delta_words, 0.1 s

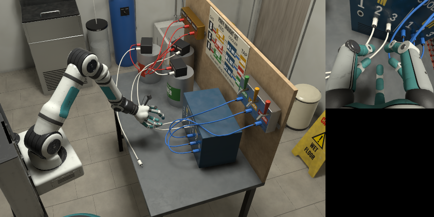R -17 1294 1307, 82 56 7, -20 40 -90, 42, tips 0 -29 146, 28 -9 147, 17 23 147, -17 24 147, -28 -9 147. Base. Camera 1452, 0 68 74, 100 0 0

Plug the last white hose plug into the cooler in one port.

R left 38 up 6 near 18 tipaway 5 cw 9 tipleft 6 open 1t500500500i500500500m501501500r500500500l500500500 B500500500
